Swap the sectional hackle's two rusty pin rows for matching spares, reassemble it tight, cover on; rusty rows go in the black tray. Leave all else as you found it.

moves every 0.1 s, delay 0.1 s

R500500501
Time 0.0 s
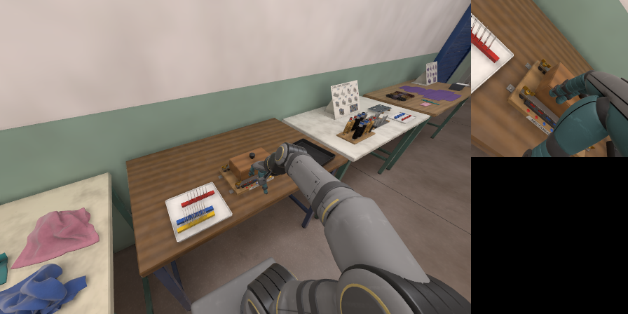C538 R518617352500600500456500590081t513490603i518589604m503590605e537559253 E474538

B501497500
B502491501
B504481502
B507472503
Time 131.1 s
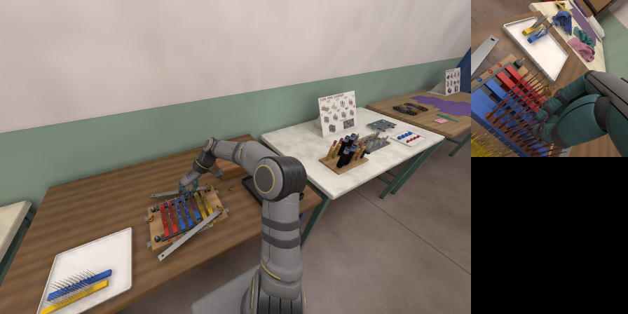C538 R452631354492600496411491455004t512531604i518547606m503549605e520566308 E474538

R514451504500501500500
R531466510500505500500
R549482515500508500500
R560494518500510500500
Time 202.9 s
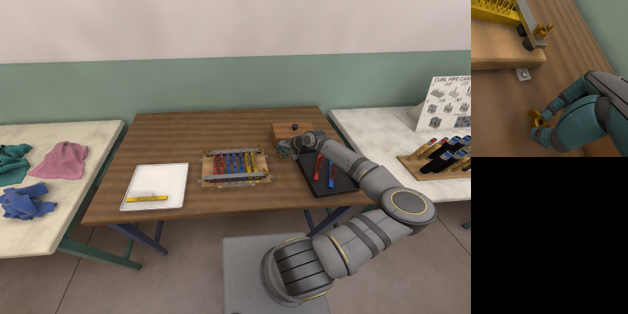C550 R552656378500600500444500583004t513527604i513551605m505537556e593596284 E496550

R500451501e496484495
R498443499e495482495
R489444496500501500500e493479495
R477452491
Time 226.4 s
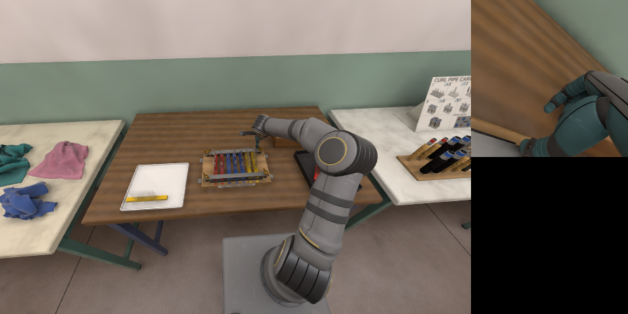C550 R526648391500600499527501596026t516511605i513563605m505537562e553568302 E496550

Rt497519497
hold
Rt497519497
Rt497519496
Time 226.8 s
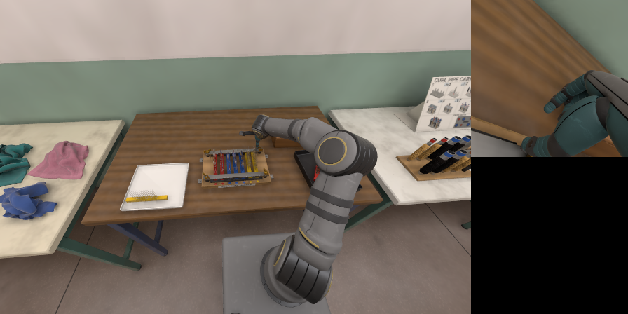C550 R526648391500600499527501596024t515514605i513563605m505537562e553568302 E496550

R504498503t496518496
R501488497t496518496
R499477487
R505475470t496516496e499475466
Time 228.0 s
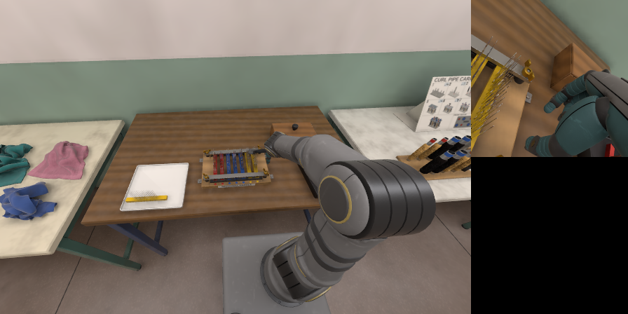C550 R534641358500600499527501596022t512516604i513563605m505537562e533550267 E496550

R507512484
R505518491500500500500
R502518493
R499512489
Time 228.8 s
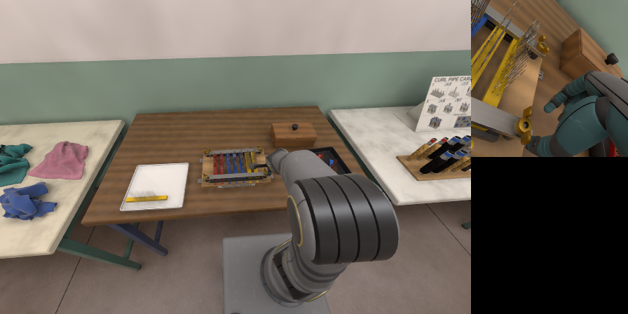C550 R532647349500600500527500596021t511517604i513563605m505537562e524550263 E496550

R481500508t502497500
R485500515
R492500520t504499501
R499500522
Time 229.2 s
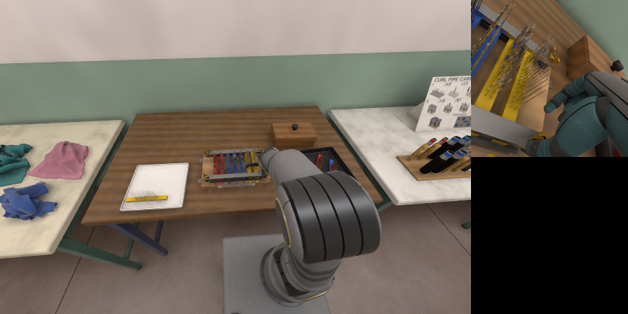C550 R527647353500600500527500596026t511512604i513563605m505537562e522551266 E496550

R508500520
R514500516t503505500
R520500509t502506500
R522500502t500507499
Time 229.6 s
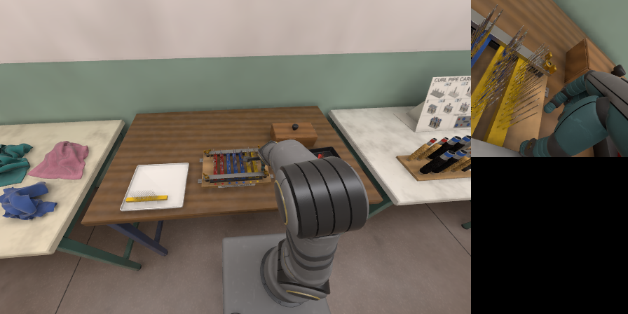C550 R530647358500600500527500596027t516511605i513563605m505537562e523552271 E496550

R520500494t498507499
R517500488t497506499
R511500483t495504499
R504501481t494501500
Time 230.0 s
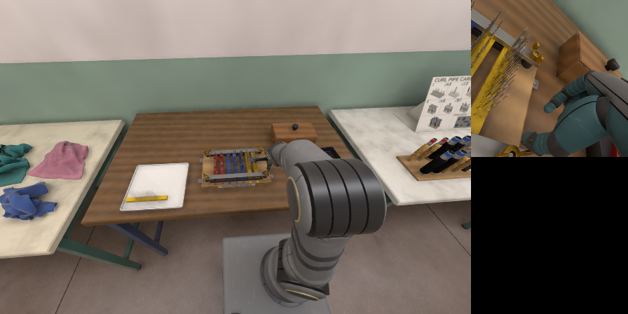C550 R536647355500600500527500596018t516520604i513563605m505537562e528551269 E496550

R498502481t494498500
R491501484t496496500
R486500487t497494500
R481499494t499493501
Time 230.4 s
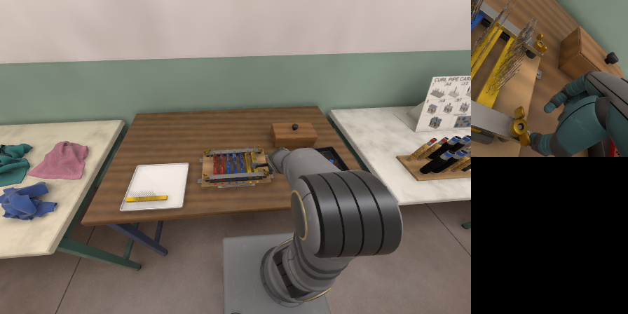C550 R534648350500600500527500596018t510520603i513563605m505537562e525550264 E496550

R479499501t501493501
R481500510
R486500516t504496501
R493500520
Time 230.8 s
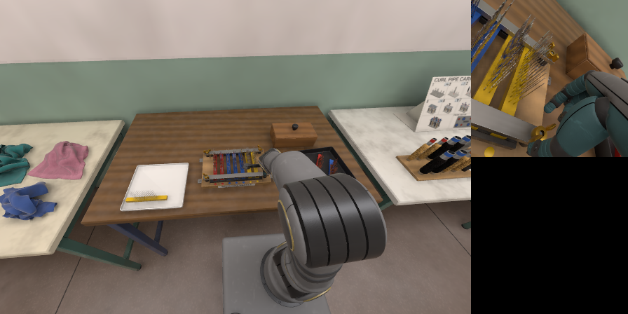C550 R527648351500600500527500596025t508512604i513563605m505537562e522551265 E496550

R500500522t506500500
R508500520t506503500
R515500516t505506500
R520500508t503507500
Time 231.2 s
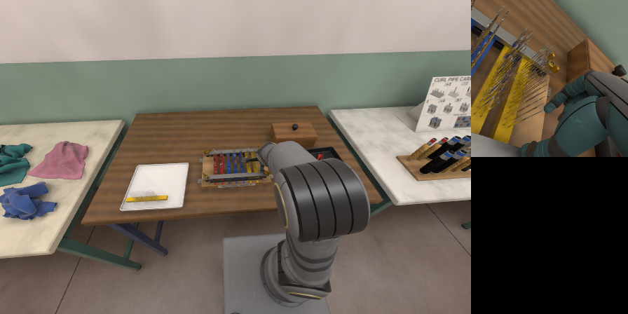C550 R529648358500600500527500596029t515508605i513563605m505537562e523552271 E496550

R522500501t500509499
R520500492t498508499
R517500486t496507499
R510500482
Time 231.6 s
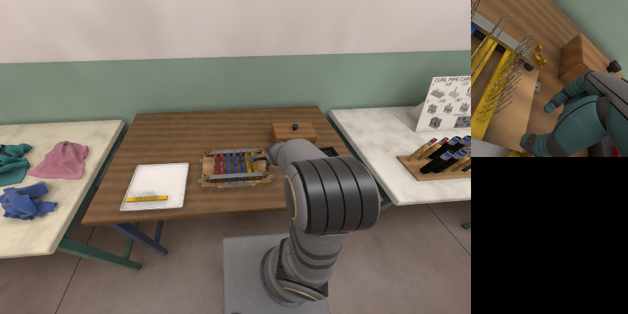C550 R535647356500600500527500596019t518518604i513563605m505537562e527551270 E496550

R504501482t494501500
R497502483t494498500
R491501485t495495501
R486500488t497494501
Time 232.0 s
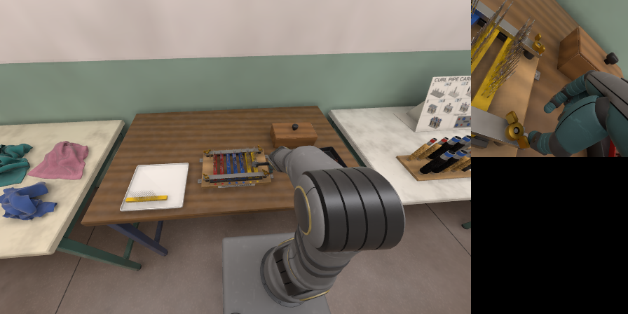C550 R535648351500600500527500596016t511521604i513563605m505537562e527550265 E496550

R482500494t499493501
R480500501t500493500
R483500509t502494500
R487499514
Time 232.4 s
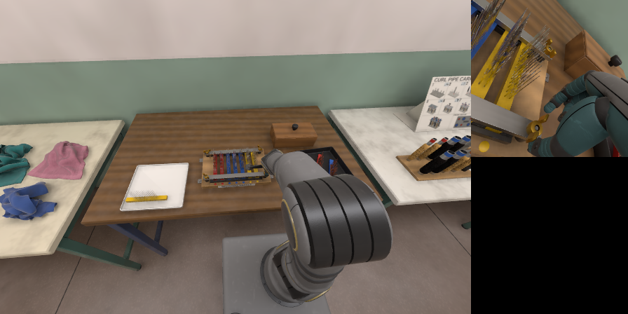C550 R529648350500600500527500596023t508514604i513563605m505537562e523551264 E496550

R494499516t504497501
R498500515t506500501
R502500513
R504500512t506505500
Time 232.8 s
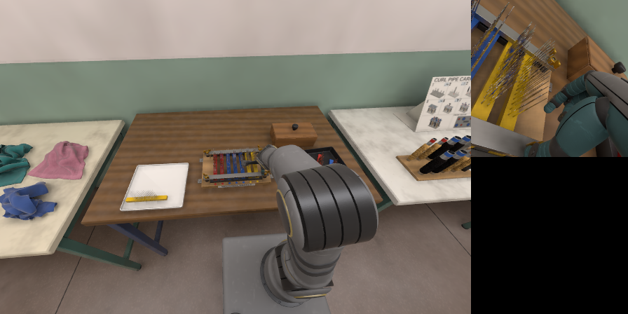C550 R527648355500600500527500596030t510507605i513563605m505537562e523551268 E496550

R505500509t506508500
R506500508t505510500
Rt504513499
Rt502515499
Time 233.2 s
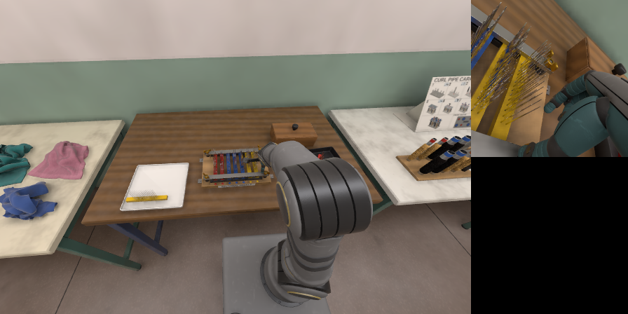C550 R529648357500600500527500596032t515505605i513563605m505537562e523551271 E496550

Rt501517499
Rt500518498
Rt500520498
Rt499521497
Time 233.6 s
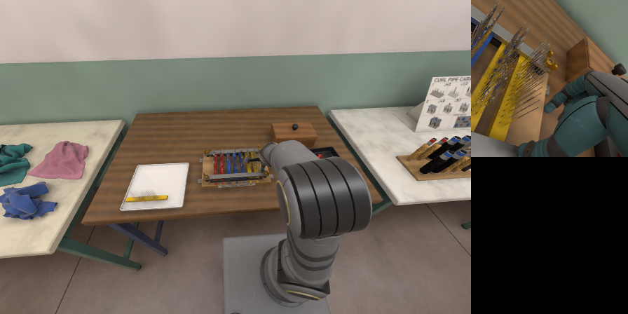C550 R529648357500600500527500596030t515508605i513563605m505537562e523551271 E496550

Rt499521497
R503499503t499521497
Rt498521497
Rt498521496
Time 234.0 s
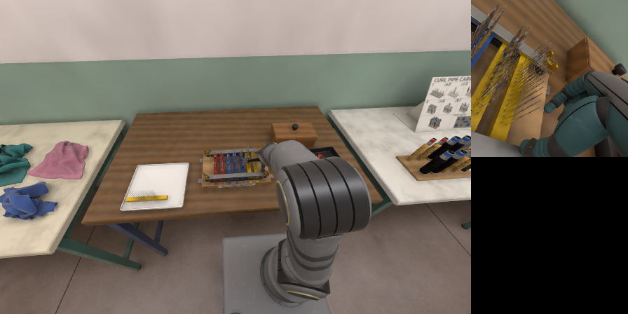C550 R529648357500600500527500596026t515511605i513563605m505537562e523551271 E496550

Rt497521496
Rt497522496
hold
Rt497522496
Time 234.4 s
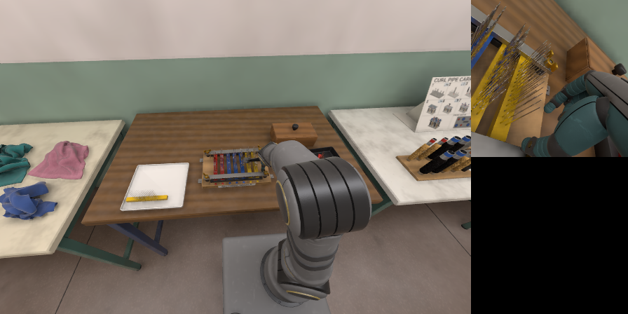C550 R529648357500600500527500596024t515514605i513563605m505537562e523551271 E496550

Rt496521495
hold
Rt495520495
hold
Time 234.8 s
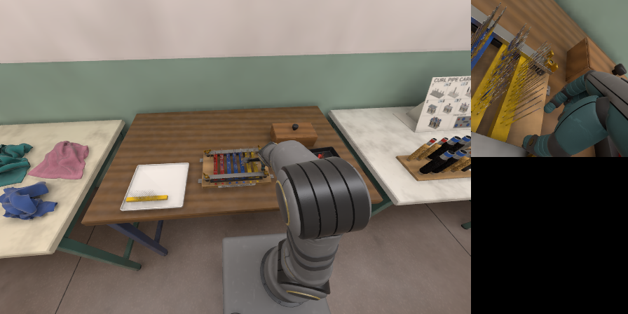C550 R529648357500600500527500596022t515516605i513563605m505537562e523551271 E496550

Rt495519495
R503497502t494519495
R501492501e511498494
R499487500t494518495e516496490
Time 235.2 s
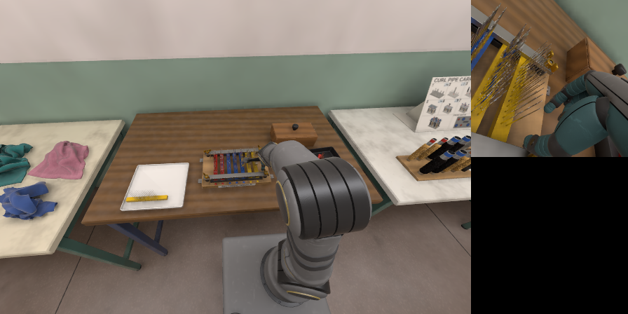C550 R528647357500600500527500596019t514518604i513563605m505537562e524551270 E496550

R499484498e518496488
R497485495t499495501
R493484495t503485504
R487474500t504484504
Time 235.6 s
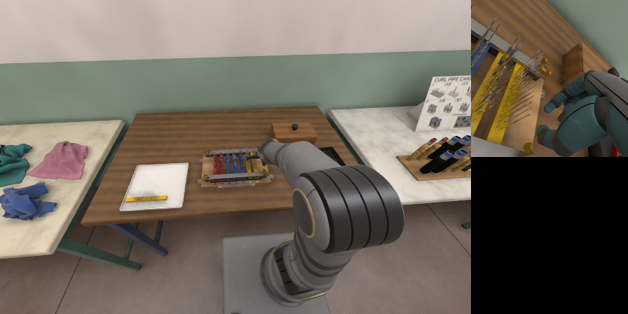C550 R527642355500600500527500596011t510526602i513563605m505537562e527550265 E496550

R479465506500499500500t503489502
R472467510500495500500
R466479512500491500500
R457491516500485500500
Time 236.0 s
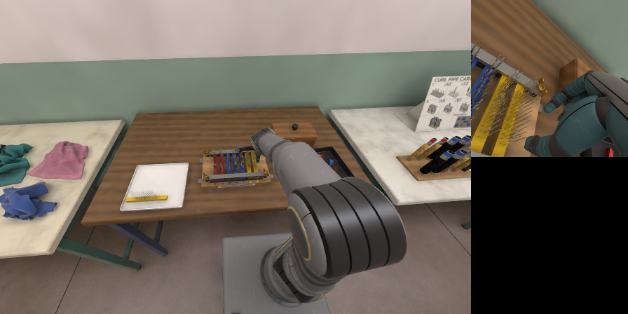C550 R518632358500600500522500597022t513516604i513563605m505537562e526550262 E496550

R448497520500480500500e545502540
R442498523500477501500
R440499524500476501500
R439500524500476501500
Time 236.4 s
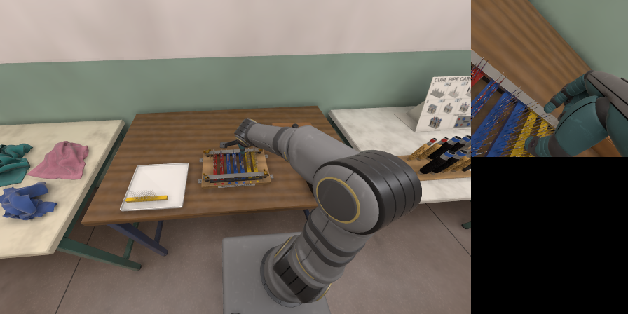C550 R499631365500600499498501600022t513515604i513563605m505537562e541552277 E496550

R439501523501476500500
R441501522501477500500
R445501521501478500500e497528547
R452504518500482501500e493528541
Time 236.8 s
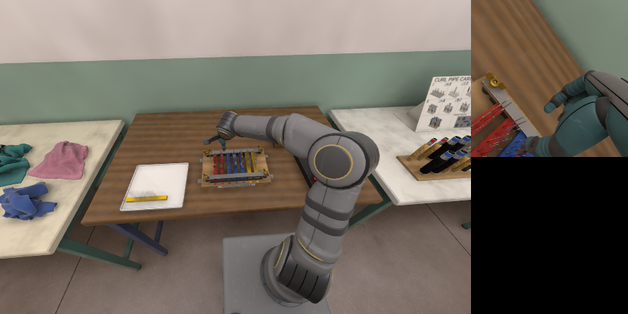C550 R479631372501600500470501596022t513515604i513563605m505537562e543561295 E496550

R459509516500486501500e489526534
R464518514e483523528
R468526513e479522525
R476529510e481519519
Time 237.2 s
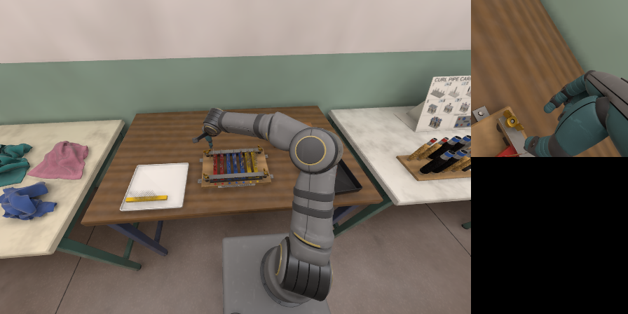C550 R465636377500600499459501591022t513515604i513563605m505537562e537570307 E496550

R484528506
R493525503
R497522501
R499515501
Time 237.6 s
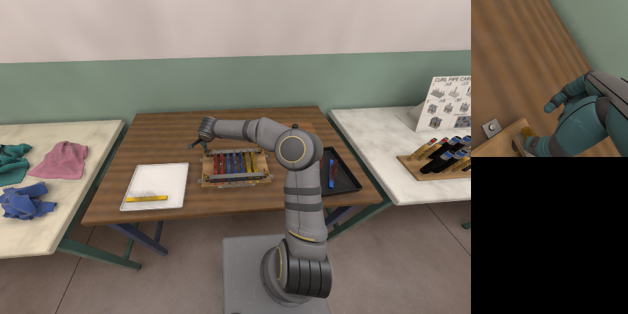C550 R461646379500600500459501591022t513515604i513563605m505537562e533574311 E496550

R497507501
R494501504
R490500506
R491500509
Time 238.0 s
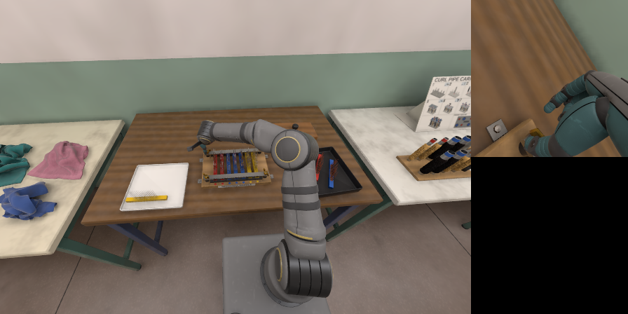C550 R459648380500600500459500591022t513515604i513563605m505537562e531576312 E496550

R494499511
R498499512
R501499512t501505500
R503499511t500507500
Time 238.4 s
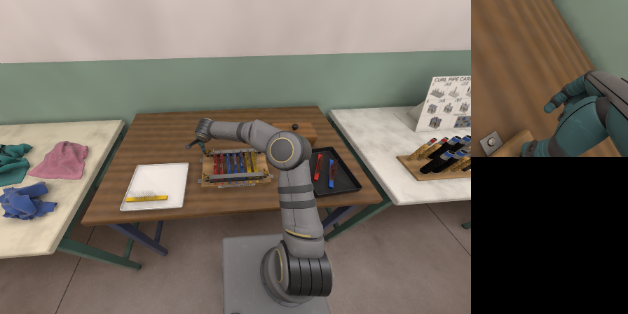C550 R457648383500600499459501591029t513508605i513563605m505537562e529579314 E496550

R505499509t499509500
R504499507t498512500
Rt497514499
Rt496515499
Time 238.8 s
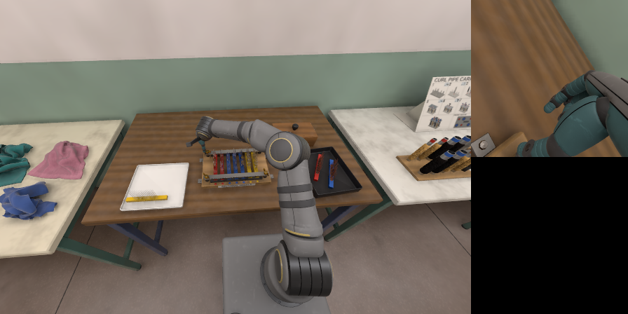C550 R458648385500600499459501591030t516507605i513563605m505537562e530580315 E496550

Rt495516498
Rt494518498
Rt494519497
R502500504501499500500t494519497
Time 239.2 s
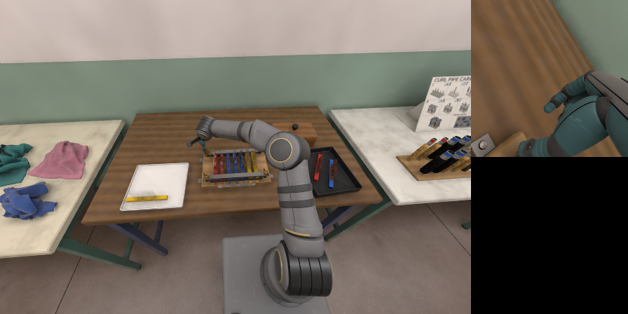C550 R458648385500600499459501591028t515509605i513563605m505537562e530580315 E496550

Rt494520496
Rt493519496
R503499504t493519496
hold
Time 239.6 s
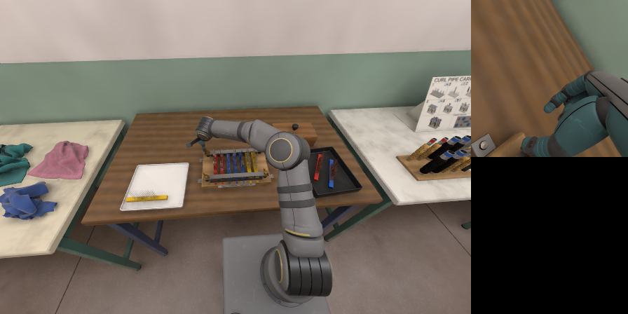C550 R458648385500600500459500591024t515514604i513563605m505537562e530579315 E496550

Rt493518496
Rt492517496
hold
hold
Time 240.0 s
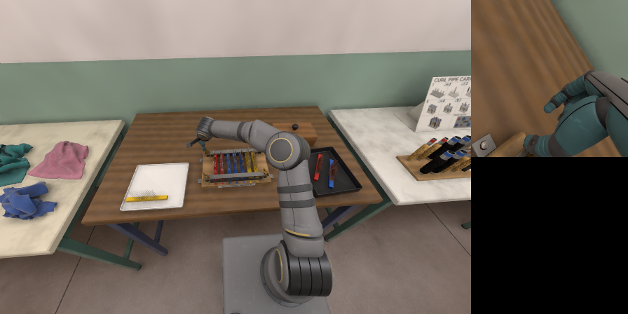C550 R458648385500600500459500591021t514517604i513563605m505537562e530579315 E496550

R501492499t493513498i499499500
R500485493t497502500i500496499
R498473490t501491503i500498500
R498465493t503490502
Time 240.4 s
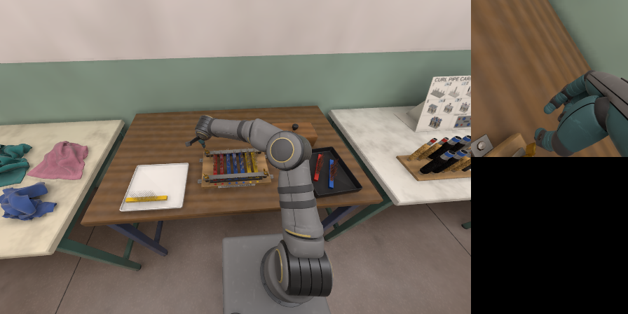C550 R457644383500600500459500591011t510525603i513561605m505537562e530577312 E496550

R500462498t502493501e504493495
R501466500
R501478500t501498500
R501489500
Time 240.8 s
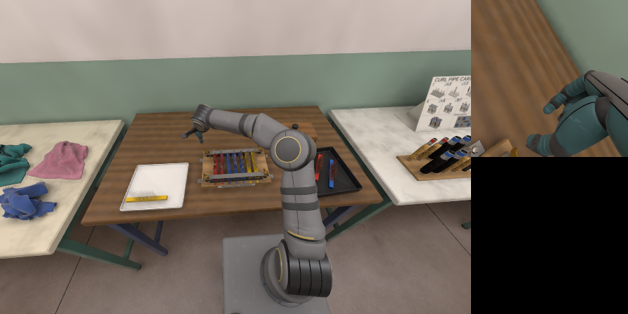C550 R457632382500600500458500591018t512518604i513562605m505537562e531574311 E496550

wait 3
Rt500499500i500501500m500500501
Rt500493501i501506501m500500507
Rt500483501i501516501m499510527
Rt501480501i504521500m498535540
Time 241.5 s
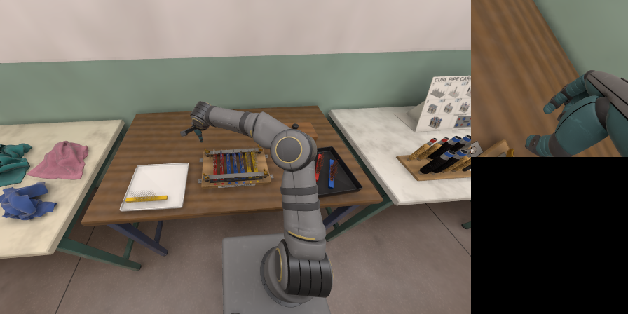C550 R457631382500600500458500591024t512514605i513565606m505536567e531574311 E496550

Rt501480499i504520498m499547534
Rt500486497m500539516
Rt500492498
Ri501502499m500512499
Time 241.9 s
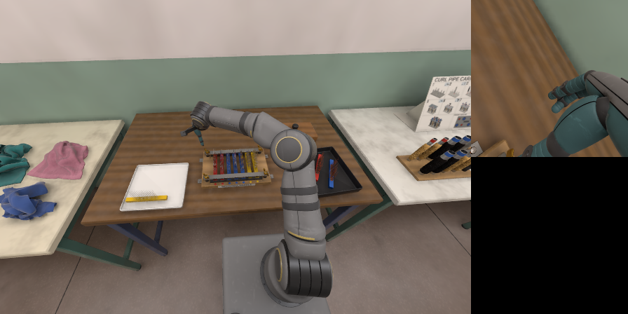C550 R457631382500600500458500591079t513492604i517588605m504581606e531574311 E496550

hold
hold
R518498505500503500500t500501500i500499500m500498500
R537497509500506500500t500506501i500495500m500492500
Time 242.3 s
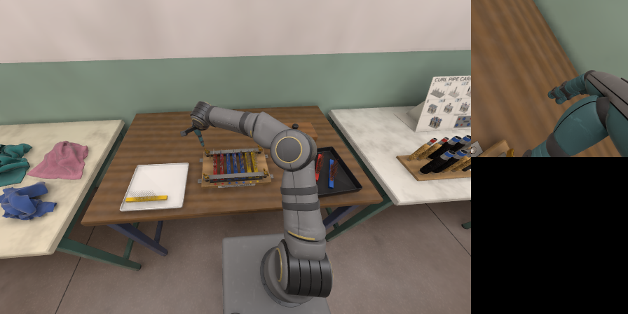C550 R457631382500600500458500591081t513490603i518585605m504589605e532574310 E496550

R558496515500510500500t500511501i500491500m500487500
R570495517500512500500t500515501m500487500
R576495519499513500500t500513500i500496498m500488500e533490487
R579494520499514500500t500511500i500494499m500495500e533493488
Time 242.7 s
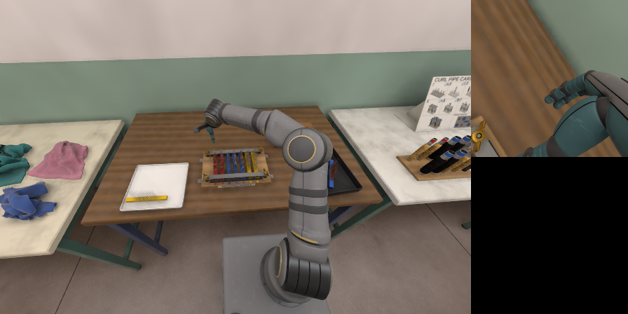C550 R476630388500600500469500595061t513502605i518575606m504575605e541569306 E496550

R579495520499514500500t500506500i500497499m500495500e531496489
R579494520500514500500i500496500m500496500e527497489
R578495519500514500500i500499500m500499500e525499490
R578495520500514500500t500506500i500496500m500499500e523502493
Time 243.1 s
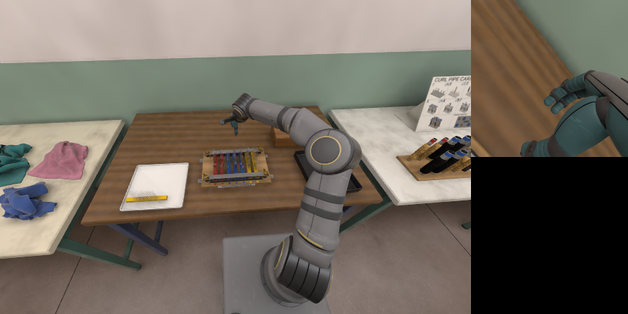C550 R503629394500600500485500599047t513510605i518571605m504569605e552568302 E496550

R578495520500514499500t499500500i500499500e521504495
R579495520500513499500t500504500i500497500m500497500e520507498
R578495519500513499500t500498500i500499500m500499500e519510500
R578496519500513500500
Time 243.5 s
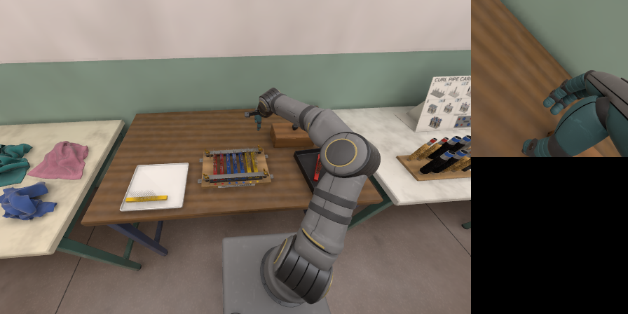C550 R530627401500600500501500600043t513513605i518568605m504568605e559571301 E496550

R578495520500514500500
R577495519500514500500
R572496518500513500500
R563499515500512499500
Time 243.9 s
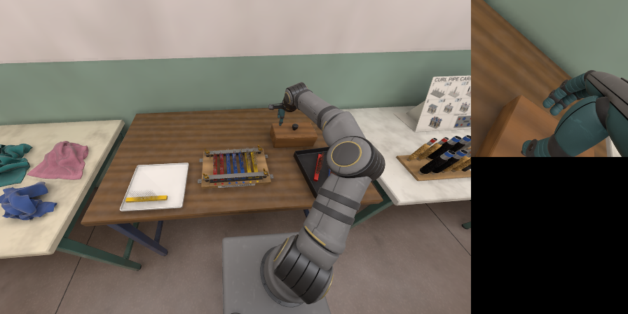C550 R557625408499600499518501598044t513511605i518568605m504568605e563577304 E496550

R544508511500508499500
R525517507
R511517503
hold
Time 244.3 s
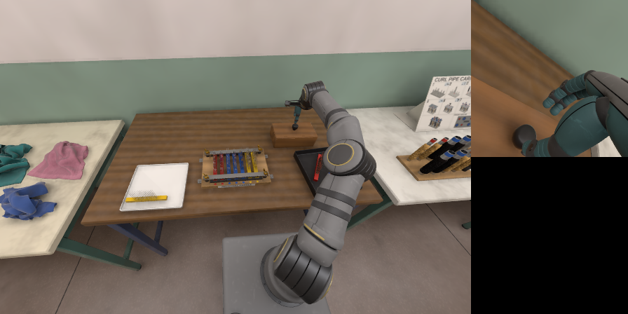C550 R571629411500600499526501596044t513511605i518568605m504568605e565582307 E496550

hold
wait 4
R499500500
hold
hold
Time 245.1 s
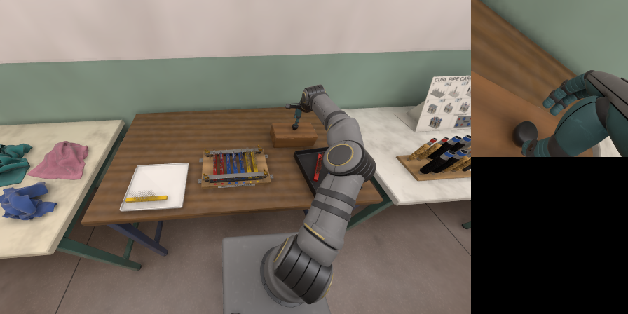C550 R572630412500600499526500596044t513511605i518568605m504568605e565582307 E496550

hold
R501509498t500503500i500497500m500497500e506502497
R502518497i500498500m500499500
R502524497t500508499i500495500m500498500
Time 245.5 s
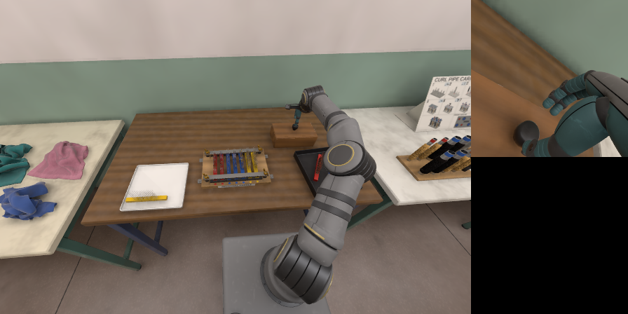C550 R572633411500600499526501596041t513513605i517566605m504566605e566583307 E496550

R501521499501500500500t500501500i500499500
R500514499
R500507500
R500502500
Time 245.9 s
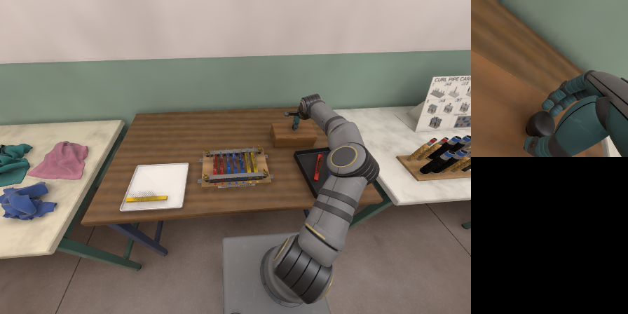C550 R572639411500600500526500596038t513514605i517565605m504566605e567583307 E496550

hold
hold
Rt500503500i500497500m500497500
Rt500505500i500495500m500495500
Ri500495500
